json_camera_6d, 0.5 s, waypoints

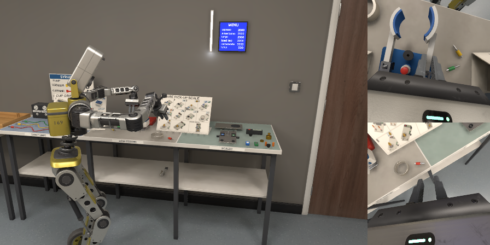R -125 -32 1867, 32 55 77, 87 15 -47, 26. L -420 -65 2295, -9 97 -21, -98 -6 17, 13. Base. Camera 1591, 1 -96 -29
{"right": {"position": [-0.125, -0.032, 1.867], "rotation": [0.378, -0.821, 0.428, 0.869, 0.155, -0.470], "gripper": 0.026}, "left": {"position": [-0.420, -0.065, 2.295], "rotation": [-0.150, -0.227, -0.962, -0.984, -0.056, 0.167], "gripper": 0.013}, "base": [0.000, 0.000, 0.000]}

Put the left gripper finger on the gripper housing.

{"right": {"position": [-0.125, -0.032, 1.867], "rotation": [0.378, -0.821, 0.428, 0.869, 0.155, -0.471], "gripper": 0.026}, "left": {"position": [-0.421, -0.049, 2.302], "rotation": [-0.148, -0.235, -0.961, -0.984, -0.059, 0.166], "gripper": 0.000}, "base": [0.000, 0.000, 0.000]}
